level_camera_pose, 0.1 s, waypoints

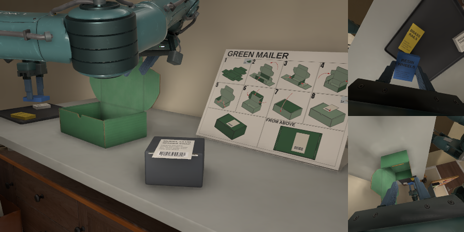R -94 75 809, -52 70 49, -69 -1 -73, 44. L -513 205 1202, 1 100 0, 21 0 98, 53. Base. Camera 1159, 0 23 97, 100 0 0
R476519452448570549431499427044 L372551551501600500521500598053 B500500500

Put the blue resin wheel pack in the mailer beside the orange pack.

R476519452449570549431499428044 L386548542501600499508501600041
